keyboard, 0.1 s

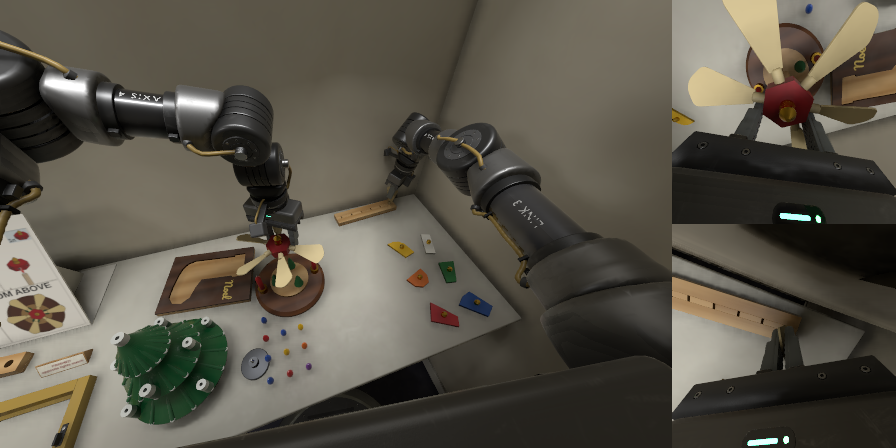R 206 540 647, -14 98 11, 62 0 78, 5. L -128 423 336, 0 100 0, -96 0 28, 51. Base. Camera 607, 0 74 68, 100 0 0

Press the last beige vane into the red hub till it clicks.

R> x5 L> x10
